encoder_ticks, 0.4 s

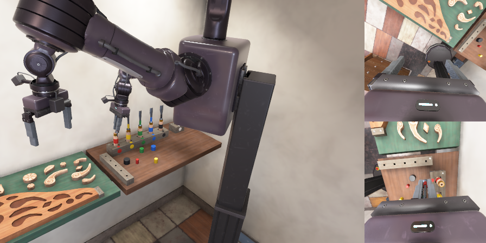R joints 60 38 -71 83 -75 -17 61, 529 -153 184, 8 19 -98, 91 -42 0, 11. L joints 146 56 -143 116 -75 24 140, 426 308 400, 0 0 -100, 0 -100 0, 110. Torso joints 899. Base. Camera -122 764 765, 28 -86 -43, -93 -36 9
2732,2485,1241,2989,1195,1853,2737,11,3713,2680,415,3370,1200,2319,3638,110,899,0,0,2048

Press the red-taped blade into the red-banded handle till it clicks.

2761,2484,1242,2864,1202,1897,2625,0,3714,2681,415,3371,1199,2319,3638,110,899,0,0,2048
